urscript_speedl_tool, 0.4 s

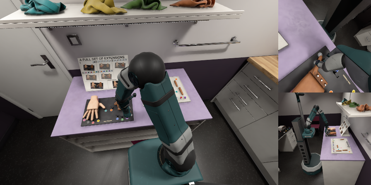R -95 728 396, -18 80 57, 23 60 -76, 0, tips 43 40 121, 20 47 121, 6 40 64. Base. Head -9 52. Camera 781, 0 78 62, 100 0 0

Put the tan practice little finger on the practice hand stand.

speedl(in_tool([-0.001, -0.001, 0.005, 0.00, 0.00, 0.00]), a=5)
rq_move(255)
set_thumb([0.000, 0.000, 0.000])
set_index([0.000, 0.000, 0.000])
set_middle([0.000, 0.000, 0.000])
set_base([0.000, 0.000, 0.000])
set_head([0.00, 0.00])
